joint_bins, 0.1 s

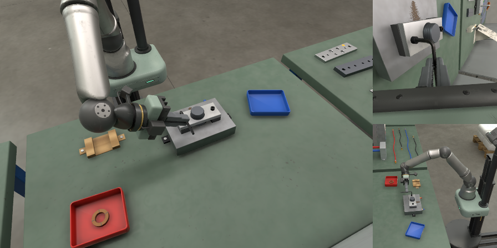R joints 8 36 -1 85 60 82 -32, 614 104 975, 0 87 -50, 0 50 87, 5. Torso joints 406. Camera 990 -27 1443, -59 22 -77, 39 92 -4

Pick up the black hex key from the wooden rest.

128 130 129 125 126 131 128 0 128
